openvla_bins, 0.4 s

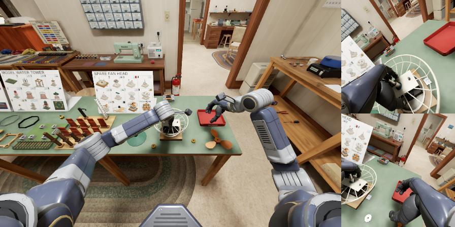R 207 12 593, -30 67 68, 0 -71 71, 53, tips 15 13 124, 23 81 126, 6 81 125, -10 40 66, -22 39 60. L 1 56 674, 6 71 71, 0 71 -71, 35, tips 15 -13 124, 15 -81 125, 6 -44 69, -10 -40 62, -21 -40 56. Base. Head 0 45. Camera 608, -1 -71 -71

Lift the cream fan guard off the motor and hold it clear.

128 128 128 128 128 128 142 128 128 128 128 128 128 128 128 128 128 128 128 128 128 128 128 121 122 128 128 128 49 128 127 127 128 129 128 128 128 125 128 128 127 128 128 126 128 128 128 128 128
